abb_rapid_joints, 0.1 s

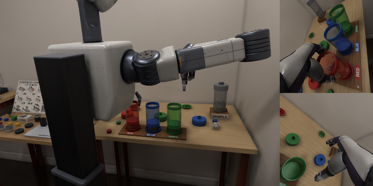R joints 114 65 -116 126 64 -55 56, 504 -220 1094, 4 1 -100, 96 26 4, 96, tips 15 -12 123, 24 106 124, 7 107 125, -10 41 66, -22 40 60. L joints 65 47 -86 138 38 -69 53, 383 60 982, 1 0 -100, -75 66 0, 72, tips 14 -3 125, 23 -90 125, 5 -89 125, -10 -43 56, -22 -42 51. Torso joints 773. Base. Camera -520 -517 1391, 83 47 -30, 48 -87 -5
T_ROB_R: MoveAbsJ [114.2,64.8,-115.9,126.4,63.9,-54.9,56.0], vmax, fine, tool0;
T_ROB_R: g_MoveTo 96.0;
T_ROB_R: Set_thumb [15.3,-12.3,122.8];
T_ROB_R: Set_index [23.9,105.5,124.0];
T_ROB_R: Set_middle [6.5,106.9,125.1];
T_ROB_R: Set_ring [-9.7,40.6,65.9];
T_ROB_R: Set_little [-21.8,39.6,59.5];
T_ROB_L: MoveAbsJ [64.7,46.9,-86.2,137.6,38.4,-68.8,53.0], vmax, fine, tool0;
T_ROB_L: g_MoveTo 71.7;
T_ROB_L: Set_thumb [13.6,-2.9,124.6];
T_ROB_L: Set_index [23.4,-90.0,125.4];
T_ROB_L: Set_middle [5.4,-89.3,125.3];
T_ROB_L: Set_ring [-10.3,-42.8,55.6];
T_ROB_L: Set_little [-22.1,-42.1,50.7];
Set_torso [773.1];
Set_base [0.0,0.0,0.0];

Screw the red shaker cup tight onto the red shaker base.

T_ROB_R: MoveAbsJ [114.3,64.9,-115.9,126.2,64.1,-54.9,55.8], vmax, fine, tool0;
T_ROB_R: Set_index [24.7,106.3,124.1];
T_ROB_R: Set_ring [-9.7,40.7,65.9];
T_ROB_R: Set_little [-21.6,39.6,59.6];
T_ROB_L: MoveAbsJ [72.8,50.2,-92.9,131.2,58.4,-50.3,21.2], vmax, fine, tool0;
T_ROB_L: g_MoveTo 56.8;
T_ROB_L: Set_thumb [18.0,-32.7,121.6];
T_ROB_L: Set_index [23.0,-73.3,124.4];
T_ROB_L: Set_middle [5.9,-75.4,124.0];
T_ROB_L: Set_ring [-10.6,-42.3,56.2];
T_ROB_L: Set_little [-21.6,-41.6,51.1];
Set_base [-0.1,0.0,0.0];
